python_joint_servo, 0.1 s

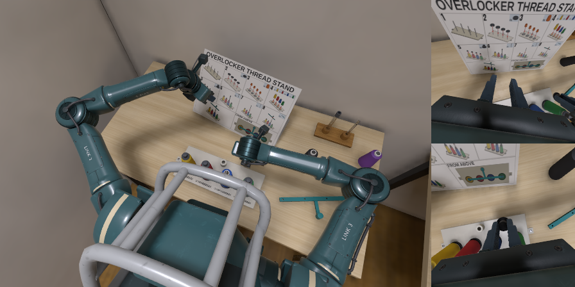R joints 94 16 -93 111 -105 88 94, 414 6 155, 31 1 -95, 3 -100 0, 17. L joints 113 55 -100 104 -87 71 26, 528 220 271, 43 -19 -88, -41 -91 0, 29. Torso joints 373. Base. Camera 70 -53 963, 38 22 -90, 41 -91 -5
right.servo_j([1.645, 0.280, -1.628, 1.934, -1.833, 1.531, 1.639])
right.gripper.move(0.017)
left.servo_j([1.969, 0.962, -1.737, 1.824, -1.523, 1.232, 0.455])
left.gripper.move(0.029)
torso.move(0.373)
base.move(0.000, 0.000, 0.000)

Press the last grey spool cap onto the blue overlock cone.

right.servo_j([1.668, 0.158, -1.590, 1.972, -1.790, 1.604, 1.807])
right.gripper.move(0.000)
